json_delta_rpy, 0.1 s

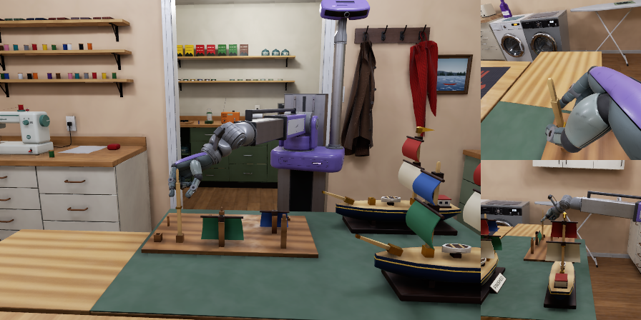R 964 -144 148, 69 16 -70, 23 -97 0, 12, tips 15 26 122, 15 69 123, 6 36 87, -9 31 78, -18 32 70. Base. Camera 1688 287 406, -92 -33 -20, -34 94 0

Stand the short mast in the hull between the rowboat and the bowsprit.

{"arm": {"grip": 0.11, "thumb": {"thumb_x": 0.1, "thumb_y": 3.0, "thumb_z": 0.0}, "index": {"index_x": 0.1, "index_y": 1.1, "index_z": 0.0}}}
